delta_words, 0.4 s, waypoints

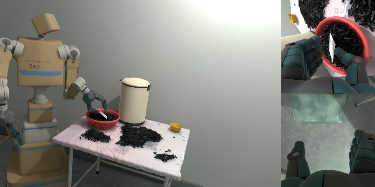R -670 665 1091, 0 100 0, 88 0 47, 156, tips 0 -96 181, 43 93 184, 14 93 184, -14 93 184, -43 93 184. L -237 631 1656, 62 75 23, -71 66 -26, 40, tips 0 34 180, 43 -32 184, 14 -32 184, -14 -32 184, -43 -32 184. Camera 1472, 4 27 96, 99 -13 0

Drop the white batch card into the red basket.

R near 1 tipaway 0t500500500i500500500m500500500r500500500l500500500 L left 7 up 41 near 23 tipaway 0 open 27t500514500i500487500m500487500r500487500l500487500
